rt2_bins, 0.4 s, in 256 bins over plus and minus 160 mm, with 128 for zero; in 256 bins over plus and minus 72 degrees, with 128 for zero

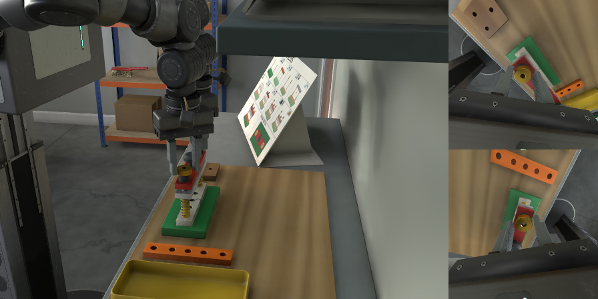R 510 -148 166, 0 0 -100, -75 -67 0, 37. L 483 -11 164, 0 0 -100, 76 -65 0, 37. Base. Camera 873 -951 588, -30 87 -40, 94 33 1

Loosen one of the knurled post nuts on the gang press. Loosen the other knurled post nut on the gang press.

0 128 128 128 129 128 37 169 128 128 128 128 128 37 170 128 128 128
